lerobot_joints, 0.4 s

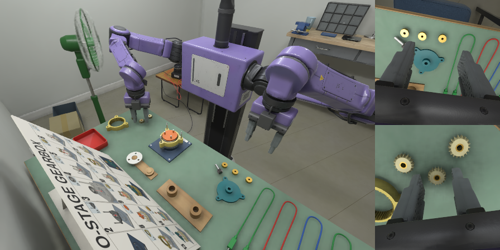R joints 110 42 74 114 -47 -99 55, 437 -119 21, 0 0 -100, -70 72 0, 39. L joints 154 85 54 123 -13 -144 97, 361 355 151, 0 0 -100, 0 100 0, 60. Torso joints 630. Camera 770 424 501, -59 -49 -64, -66 75 3
{"right_j1.pos": 110.4, "right_j2.pos": 42.0, "right_j3.pos": 73.8, "right_j4.pos": 114.3, "right_j5.pos": -46.9, "right_j6.pos": -98.5, "right_j7.pos": 55.2, "right_grip.pos": 42, "left_j1.pos": 154.1, "left_j2.pos": 85.2, "left_j3.pos": 54.3, "left_j4.pos": 123.2, "left_j5.pos": -13.1, "left_j6.pos": -143.9, "left_j7.pos": 96.9, "left_grip.pos": 64, "t1.pos": 630.1}

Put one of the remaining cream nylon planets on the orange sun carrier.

{"right_j1.pos": 109.6, "right_j2.pos": 42.0, "right_j3.pos": 73.7, "right_j4.pos": 114.4, "right_j5.pos": -48.2, "right_j6.pos": -97.8, "right_j7.pos": 55.1, "right_grip.pos": 0, "left_j1.pos": 154.1, "left_j2.pos": 85.2, "left_j3.pos": 54.3, "left_j4.pos": 123.2, "left_j5.pos": -13.1, "left_j6.pos": -143.9, "left_j7.pos": 96.9, "left_grip.pos": 64, "t1.pos": 630.2}
